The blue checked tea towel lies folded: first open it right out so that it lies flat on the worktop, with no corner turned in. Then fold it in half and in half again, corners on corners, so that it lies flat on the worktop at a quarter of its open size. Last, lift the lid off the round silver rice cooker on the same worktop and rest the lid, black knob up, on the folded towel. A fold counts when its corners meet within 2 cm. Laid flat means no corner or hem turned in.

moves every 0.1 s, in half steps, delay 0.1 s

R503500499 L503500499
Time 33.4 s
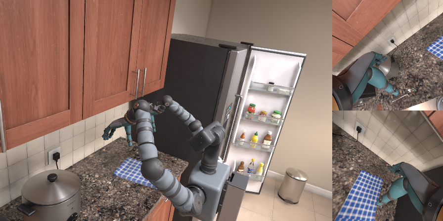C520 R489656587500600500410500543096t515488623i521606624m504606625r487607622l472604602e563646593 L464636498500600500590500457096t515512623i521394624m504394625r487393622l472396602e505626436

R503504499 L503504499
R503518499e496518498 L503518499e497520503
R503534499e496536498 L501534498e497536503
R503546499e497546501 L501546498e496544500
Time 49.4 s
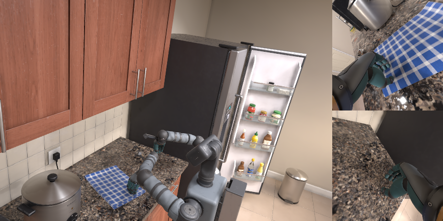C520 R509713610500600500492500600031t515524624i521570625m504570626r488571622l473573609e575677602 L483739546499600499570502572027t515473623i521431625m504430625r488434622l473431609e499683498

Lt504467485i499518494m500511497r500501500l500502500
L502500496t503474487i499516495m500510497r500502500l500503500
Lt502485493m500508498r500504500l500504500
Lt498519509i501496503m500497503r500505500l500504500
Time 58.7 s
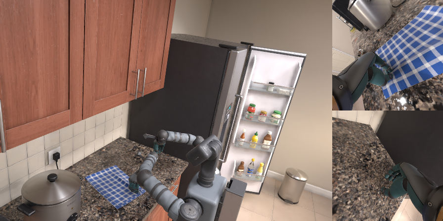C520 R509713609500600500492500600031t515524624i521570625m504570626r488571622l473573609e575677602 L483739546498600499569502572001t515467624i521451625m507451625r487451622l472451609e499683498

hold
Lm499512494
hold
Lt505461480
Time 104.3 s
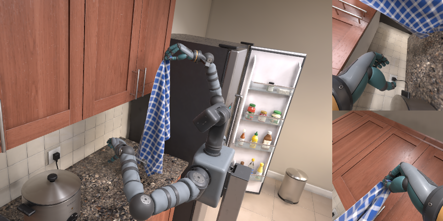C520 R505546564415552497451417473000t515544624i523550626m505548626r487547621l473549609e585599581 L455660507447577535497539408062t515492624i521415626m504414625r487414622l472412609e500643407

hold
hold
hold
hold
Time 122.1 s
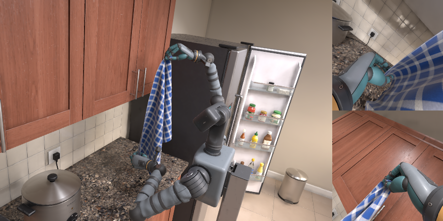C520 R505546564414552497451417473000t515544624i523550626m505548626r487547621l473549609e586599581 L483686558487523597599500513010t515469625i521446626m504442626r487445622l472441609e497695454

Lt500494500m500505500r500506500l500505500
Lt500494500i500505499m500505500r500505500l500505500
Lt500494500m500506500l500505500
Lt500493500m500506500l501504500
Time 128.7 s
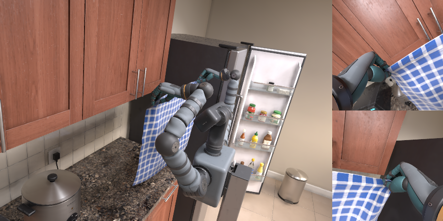C520 R561584623436576514448444565000t516545623i523552626m505547625r487547621l473549609e607627597 L499583494448583521576556468000t513457624i522451625m505449626r487453621l473451609e514598431

R500532500e498532499 L497536492e499538497
R500542500e500542500 L497546492e497544497
R503552499e503552503 L499554493e493548495
R504548500e503548503 L499548493e495546496
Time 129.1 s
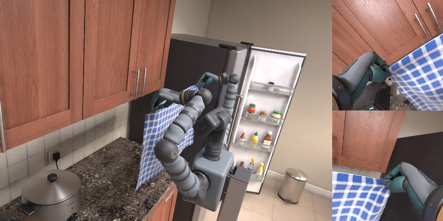C520 R560592623436576514448444565000t516545623i523552626m505547625r487547621l473549609e608636597 L499592494448583521576556468000t513457624i522451625m505449626r487453621l473451609e513607430

R503542499e502542501 L499544493e497544497
R503536499e498538499 L499540491e498542499
R503536499e498538499 L499540493e498542499
R502538501e498538499 L499542493e498542499
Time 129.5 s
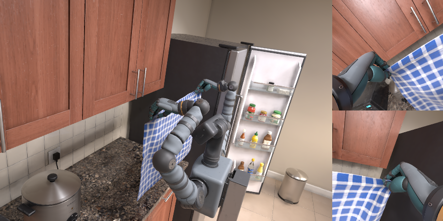C520 R561602623436576514448444565000t516545623i523552626m505547625r487547621l473549609e608646597 L499602494448583521576556468000t513457624i522451625m505449626r487453621l473451609e513616430

R502540501e500540500 L499542493e498544499
R503540499e500540500 L499542493e498544499
R503540499e500542500 L499544493e498544499
R502540501e500542500 L499544493e496544498
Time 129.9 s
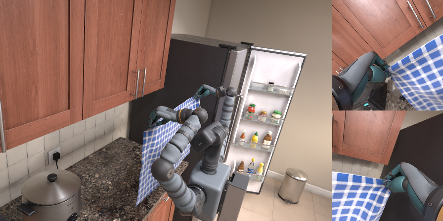C520 R561610623436576514448444565000t516545623i523552626m505547625r487547621l473549609e608653597 L499610494448583521576556468000t513457624i522451625m505449626r487453621l473451609e513623430

R502540501e500540500 L497542492e498542499
R503540499e498540499 L497542492e498542499
R503538499e498538499 L499540493e498542499
R502534501e496534498 L499536493e500540500
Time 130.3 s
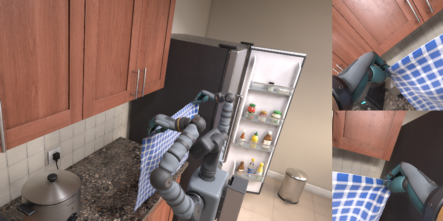C520 R561621623436576514448444565000t516545623i523552626m505547625r487547621l473549609e608664597 L499620494448583521576556468000t513457624i522451625m505449626r487453621l473451609e513635430

R502524501e495526496 L498528495e503536503
R503514499e495514496 L498516495e501524503
hold
hold
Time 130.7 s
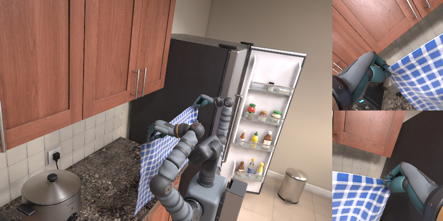C520 R561625623436576514448444565000t516545623i523552626m505547625r487547621l473549609e607668597 L499625494448583521576556468000t513457624i522451625m505449626r487453621l473451609e514640431

hold
hold
hold
hold
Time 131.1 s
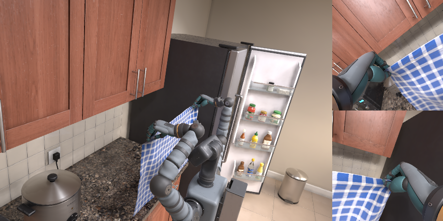C520 R561625623436576514448444565000t516545623i523552626m505547625r487547621l473549609e607668597 L499625494448583521576556468000t513457624i522451625m505449626r487453621l473451609e514639431

hold
hold
hold
hold
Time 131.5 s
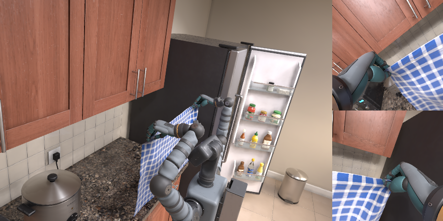C520 R561625623436576514448444565000t516545623i523552626m505547625r487547621l473549609e607668597 L499625494448583521576556468000t513457624i522451625m505449626r487453621l473451609e514639431

R502498501
R497512501 L494516493501500498500
R488544504501504498500 L486548496502498496500
R477566508501506498500 L473568502500498494500
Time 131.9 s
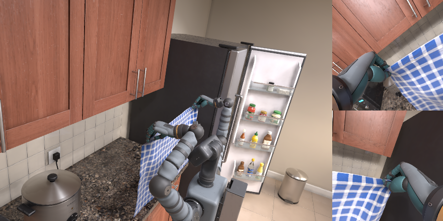C520 R559630623437576515448444565000t516545623i523552626m505547625r487547621l473549609e608672598 L498629494449583521577556468000t513457624i522451625m505449626r487453621l473451609e512641430

R464566513501508498500 L459568509500496494500
R453560519502508496500 L450562516500494496500
R447556523503508497500 L445560518
R444554524503508499500 L441558521501496498500e473526497
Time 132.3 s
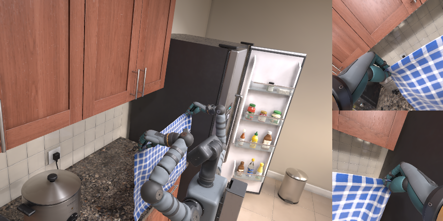C520 R549643628439577519451445567000t516545623i523552626m505546625r487547621l473549609e612683600 L488643499450585519579553470000t513457624i522451625m505449626r487453621l473451609e505647429

R444552524503508497500 L440556520501494498500
R444552526505508498500 L441556523501494498500
R442552526505508498500 L441556523502494496500
R444552526503508499500 L439554522
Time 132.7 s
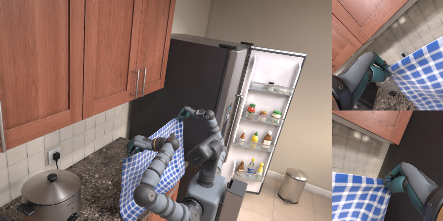C520 R538653633441577523453444569000t516545623i523552626m505546625r487547621l473549609e613686600 L477653504451585517581552472000t513457624i522451625m505449626r487453621l473451609e501651430

R444552526503508499500 L439556522499496497500
R444554526503508497500 L441556521499494497500
R444554526503508497500 L441556521501494498500
R444554524505510498500 L441558521501494498500e479524515
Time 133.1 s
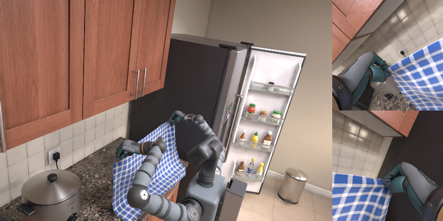C520 R524667639444578528456444570000t516545623i523552626m505546625r487547621l473549609e612688600 L463666511452587515583550475000t513457624i522451625m505449626r487453621l473451609e493658434

R444554524505510498500 L441560521501494498500e480524516
R444556524503508497500 L444560520501494498500
R444556524503508497500 L442560519502494496500
R446556525503508497500 L443560522502496496500
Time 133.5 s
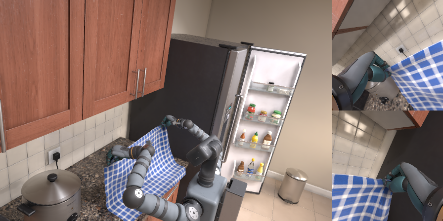C520 R511679645447578533460443571000t517545623i523552626m505546625r487547621l473549609e606687602 L450679517453588512585548478000t513457624i522451625m505449626r487453621l473451609e489663439

R446558525503508497500e460486507 L444560520501496498500
R448558526503506497500 L445562518501496498500
R451556525506504496500 L447562519501498498500
R451562525 L447564519501500498500
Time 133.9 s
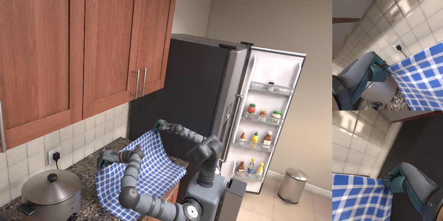C520 R501690650450579536461443572000t517545623i523552626m505546625r487547621l473549609e600685603 L440690522454588511586547480000t513457624i522450625m505449626r487453621l473451609e486668443

R451562525503502497500 L447564519501500498500e487528527
R451562525503502497500 L449566518500498496500
R452562526506502496500 L449566518
R453564524 L449566518501500498500
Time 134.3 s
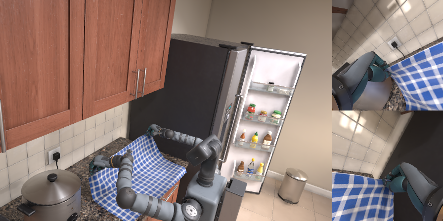C520 R488705656452579538459442570000t517545623i523552626m505546625r487547621l473549609e587686604 L427705528457590510587545480000t513457624i522450625m505449626r487453621l473451609e483675451

R453564524503502497500 L450568516501500498500
R456564523504502495500 L453568515501500498500
R456564523504500495500 L453568515501500498500
R458564524504500495500 L453568515502500496500e499536545
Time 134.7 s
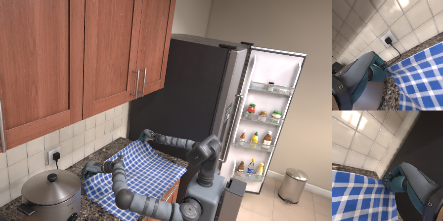C520 R479717660454580539458441569000t517545623i523552626m505546625r487547621l473549609e578689604 L418717533458590510588543479000t513457624i522450625m505449626r487453621l473451609e482682456

R458564524506502496500e418530479 L453570515e501538550
R461562521e415530469 L456566512501498498500e506542552
R466554518503502497500 L461558510499498497500e508542553
R472550516503502497500 L466552508e512536555
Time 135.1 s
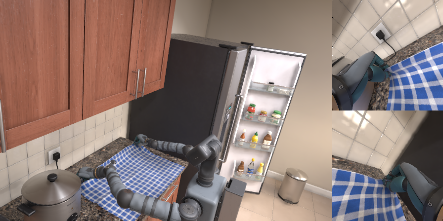C520 R468731665456580541457441568000t517545623i523552626m505546625r487547621l473549609e563695600 L408731538460591510589541479000t513456624i522450625m505449626r487453621l473451609e482689466

R483534510505502498500 L477538503
L491518496
hold
R512498498
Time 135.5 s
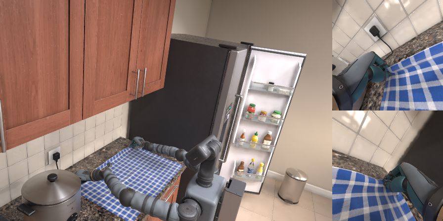C520 R464737667457580542456440567000t516545623i523552626m505547625r487547621l473549609e551700593 L404737540460591510589541479000t513456624i522450625m505449626r487453621l473451609e484694474

hold
Rt504535479i495476489 L500506489501500498500
Rt503529483i496479490m500493495r500503501l499503500 L499506491t506468483i496519491m500510495r500497501l499497501
R507498499t500507495i498496497m499509500r500509501l496512501 L494504493t503491495i498500498m499495498r500488501l498491501
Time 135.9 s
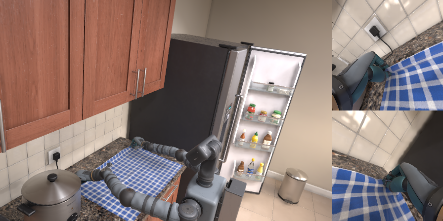C520 R464737667457579542456440567000t516545623i523552626m504546625r487548621l473550609e551701593 L404737540461591510589540479000t513456624i523450626m505449626r487453622l473450610e484694474

R506496500t499481502i499518501m499523501r499525501l498521501 L493502495t502517500i499481500m499485499r499479501l498477501
R506496500t499474502i499520500m500527501r499528501l501523500 L492504494t502525501i500478501m499481500r500479500l500478500
R504498495t499471501i498522498m501520499r500518499l502516499 L492504499502500501500t501529501i499480499m499484500r501488499
R499498491t500485499i499511498m501509499 L494504504502500505500t500515500m500489500r501490499l502493499
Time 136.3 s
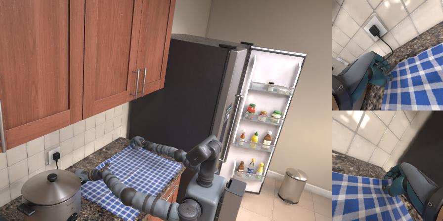C520 R464737669457579543457440567028t515527625i522568626m503570626r487573623l472572610e549701592 L401737540461591510589540479026t515473624i522432626m504432625r487432622l471428611e484695476

R501500492t500492500i500504500l500503499e468512474 L494502504502500510500t500504500l501495499
R501500492e466516468 L494506504504500512500i500499500
Rt500495501i500499500e474516474 L491510505505500513500t500500501
L490510504504500512500
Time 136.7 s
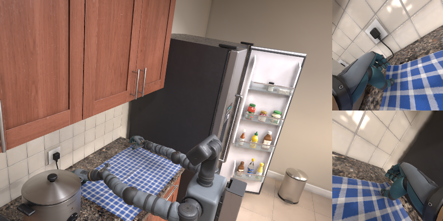C520 R463736669457579543457440567041t515520624i521576626m504575625r487575621l472577609e544702587 L398737542454588511586547480040t515480624i521425625m504425625r487425622l472422609e486696480

L495510502502500510500t500503501
Rt500495501 Lt500504501
Lt501505501
Rt500494501 Lt501506500
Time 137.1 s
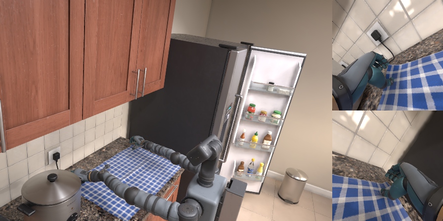C520 R463736669457579543457440567040t515520624i521575625m504575625r487575621l472577609e543703586 L397737543449585513583552481039t515478624i521425625m504425625r487424622l472422609e488698483

Rt500495500l500499500 Lt501504500
R502492490t500499500r500496500l500496500e519494521 L503500497t501499500i500501500r500505500l500505500
R505478489t500507499i500497500m500499500r500495500e538482538 L506484496t501492499i500504499m500502499l500506500
R511462489t500501500i500500501m499500500r500498500l500499500 L509466495t501484497i500508499m500504499
R519454486t501510499i500495500m500497500r500498500l500498500 L513454490t501482496i500509499m500505499r500502500
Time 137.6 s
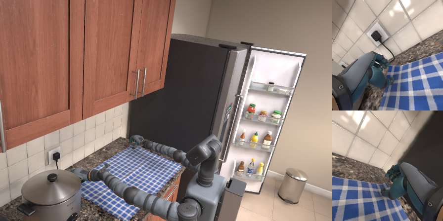C520 R463734669458580543456440567037t515522624i521574625m504575625r487572621l472574609e547701590 L397735543450585512583552481033t516475623i521427625m504426625r487429622l472427609e487697482

R527450481497498497500t500498500i500499500m500498500r500502500l500502500 L521452487t499508502i500498501m500500501r500497500l500497500
R539450475490492487500t500497501 L532454481t499514503r500497500
R547460470486488481500 L540460476499502497500
R536478476490490487500i500501500 L532476481498502495500
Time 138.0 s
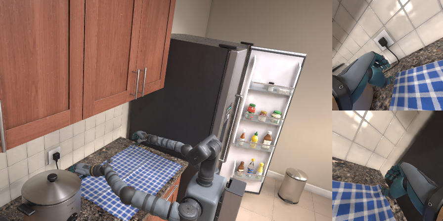C520 R470723666461584538451446568036t515522624i521572625m504573625r487573621l472575609e559693598 L401725541449585513583552481034t515476624i521428625m504427625r487427622l472425609e484691474

R514494486496496494500
hold
hold
hold
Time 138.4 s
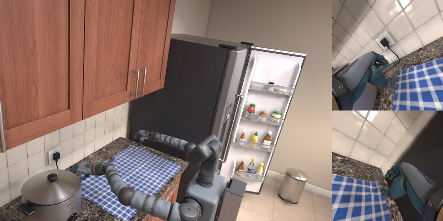C520 R473722664464587534447451569038t515520625i521573625m504573625r487573621l472576609e565690601 L404723540451586512584550480037t515479624i521427625m504427625r487426622l472425609e483688469

hold
R507496494500500500500 L507496494
R520490489496496494500 L520486489498502495500
R540484482492490488500 L535476478496506490500
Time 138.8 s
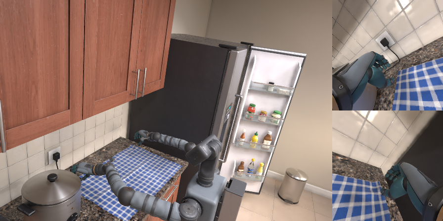C520 R474721663465588533445453569038t515520625i521573625m504573625r487573621l472576609e567689601 L405722539453587512585549479037t515479624i521427625m504427625r487426622l472425609e482687467

R558488474488484482500 L552482468494510482500
R565498469488480478500 L563496463490514476500
R567504465486478477500 L565504464490516472500
R566504467484478476500 L565506464490516472500e502482460
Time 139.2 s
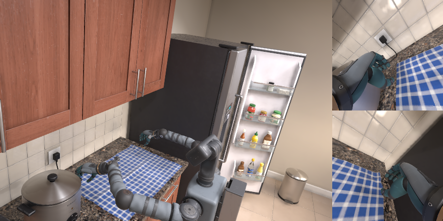C520 R488721657475595520430468564038t515520625i521573625m504573625r487573621l472576609e579687604 L418720532468594510589533468037t515479624i521427625m504427625r487426622l472425609e481683455

R566504467484478476500 L566506462488514471500e504480465
R568504466486478477500 L567508463488514471500
R568504468486480477500 L567508465490516472500
R562502470486482477500 L560506466491514475500
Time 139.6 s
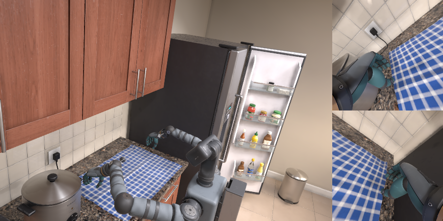C520 R503722650490599506416489554038t515520625i521573625m504573625r487573621l472576609e588687604 L434722524489599504589512456037t515479624i521427625m504427625r487426622l472425609e482680446

R539502479491488485500 L538502477494508484500
hold
L501502498499500497500
hold
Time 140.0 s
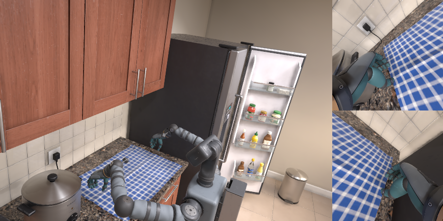C520 R508723647497600501413496549038t515520625i521573625m504573625r487573621l472576609e589687604 L439723522497600502588504452037t515479624i521427625m504427625r487426622l472425609e483679444

hold
L502498496
hold
R502498496
R502498494
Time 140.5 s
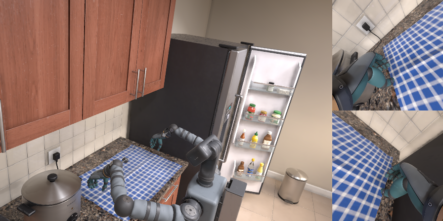C520 R508723647497600501413496549038t515520625i521573625m504573625r487573621l472576609e589687604 L439723522497600502588503452037t515479624i521427625m504427625r487426622l472425609e483679444

hold
hold
hold
R499524497501498498500 L499528497
R498552499500498496500e487506501 L496554498499502497500
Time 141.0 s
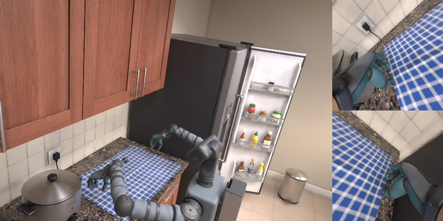C520 R508723647497600502413496549038t515520625i521573625m504573625r487573621l472576609e590687604 L438723522497600502588504452037t515479624i521427625m504427625r487426622l472425609e482680444

R496564500498500495500 L494564498498502495500
R497556501497500497500 L496558498
R501542498 L499544497499502497500e497516507
R502524496 L501526498e498504510
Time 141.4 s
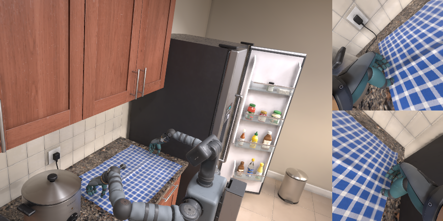C520 R507735647500600500413500549038t515520625i521573625m504573625r487573621l472576609e588689605 L437735522499600500588501452037t515479624i521427625m504427625r487426622l472425609e482685445

R502518496 L501518498e499504508
R502518496 L502516496e498514504
R502508496 L502510496e498512504
Le499502508
